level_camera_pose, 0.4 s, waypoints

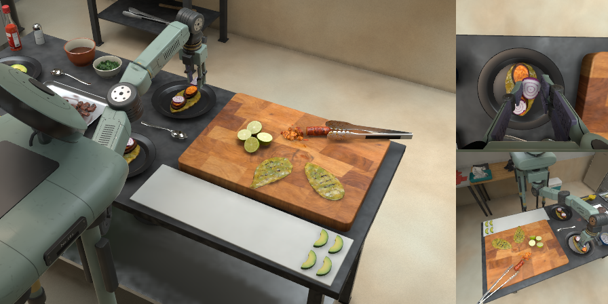R -104 1141 1694, 4 99 11, 89 1 -45, 32. Base. Camera 1228, 1 66 75, 100 -1 0
R474785674504599511589501455032 B500500500

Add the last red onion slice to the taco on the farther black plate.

R469794679505599512589501455032
